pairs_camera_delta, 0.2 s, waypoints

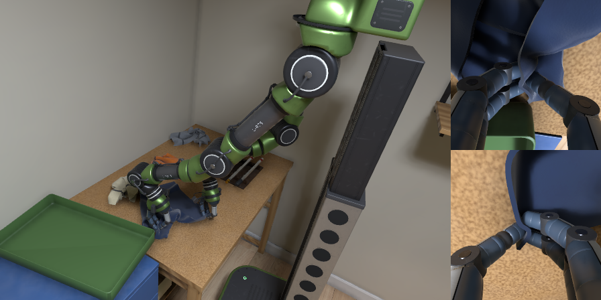R -77 274 1283, -17 81 57, -59 -55 60, 0, tips 0 -8 145, 12 5 146, -12 6 146. L -263 298 1191, -10 85 52, 93 26 -24, 0, tips 0 8 146, 12 -5 147, -12 -6 147. Base. Camera 939, 13 -84 -52

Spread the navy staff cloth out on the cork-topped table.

R: position x=+5 y=-35 z=+2 rotation rx=+2.5 ry=-3.0 rz=-0.3 thumb thumb_x=+0 thumb_y=+19 thumb_z=-10 index index_x=+0 index_y=-15 index_z=-7 middle middle_x=+0 middle_y=-16 middle_z=-8 | L: position x=+12 y=-22 z=-14 rotation rx=+1.9 ry=-1.5 rz=+4.8 thumb thumb_x=+0 thumb_y=-23 thumb_z=-13 index index_x=+0 index_y=+18 index_z=-9 middle middle_x=+0 middle_y=+17 middle_z=-8 | base forward=+0 left=+0 turn_left=+0.0
